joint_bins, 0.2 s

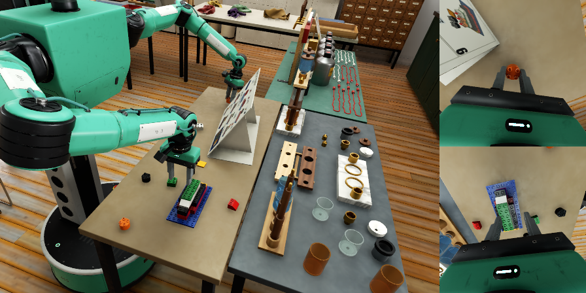R joints 97 31 -114 113 87 -69 -13, 497 -99 854, 0 0 -100, -100 -7 0, 50. L joints 59 91 -90 86 -78 66 -133, 380 668 763, -10 -16 -98, -84 55 -1, 30. Torso joints 604. Base. Camera 824 -684 1475, -27 76 -59, 92 38 8

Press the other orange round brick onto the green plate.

132 149 120 151 118 130 136 115 123 142 127 161 120 116 156 0 128 128 128 128
